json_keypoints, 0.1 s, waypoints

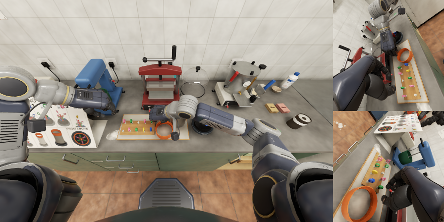R 421 42 144, 32 -1 -95, 14 99 4, 9, tips 15 30 124, 16 63 125, 6 44 75, -10 40 66, -22 39 60. L 368 238 278, 19 3 -98, -30 95 -3, 12, tips 15 -28 124, 15 -66 125, 7 -43 74, -10 -40 66, -21 -39 59. Base. Head 0 53. Camera 108 2 641, 61 0 -80, 0 -100 0
{"right": {"points": [382.2, 43.5, 257.3, 418.8, 28.1, 143.2, 422.7, 56.9, 144.2], "thumb": [15.4, 29.6, 124.1], "index": [15.5, 63.5, 125.0], "middle": [5.8, 43.8, 74.5], "ring": [-10.0, 39.8, 65.9], "little": [-21.5, 38.8, 60.0]}, "left": {"points": [345.2, 234.2, 396.0, 362.7, 252.9, 277.7, 372.4, 222.4, 278.7], "thumb": [15.0, -27.7, 124.2], "index": [15.3, -66.2, 125.2], "middle": [6.6, -43.4, 74.4], "ring": [-9.5, -40.3, 65.8], "little": [-21.4, -39.1, 59.4]}, "base": [0.0, 0.0, 0.000], "head": [0.000, 0.918]}

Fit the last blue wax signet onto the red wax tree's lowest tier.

{"right": {"points": [383.3, 95.5, 214.2, 418.5, 79.6, 99.6, 422.9, 108.7, 100.7], "thumb": [15.5, 29.6, 124.1], "index": [15.3, 63.9, 125.0], "middle": [5.7, 43.7, 74.4], "ring": [-10.1, 40.6, 66.6], "little": [-21.3, 38.8, 60.1]}, "left": {"points": [323.1, 285.8, 407.0, 348.2, 307.2, 290.4, 354.8, 275.2, 290.6], "thumb": [15.0, -27.5, 124.2], "index": [15.3, -66.0, 125.1], "middle": [6.5, -43.3, 73.7], "ring": [-9.6, -39.5, 65.3], "little": [-21.1, -39.3, 58.7]}, "base": [0.5, -0.2, 0.000], "head": [-0.014, 0.907]}
